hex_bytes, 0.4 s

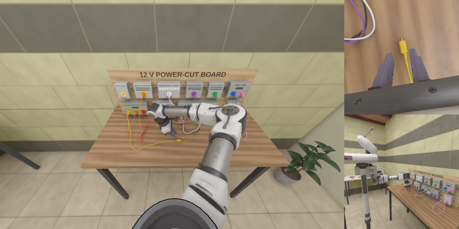R 19 570 474, 49 87 1, 0 1 -100, 27. Base. Camera 1443, 0 65 76, 100 0 0

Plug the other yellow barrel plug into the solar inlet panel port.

7C4811A21800800800C06800800800
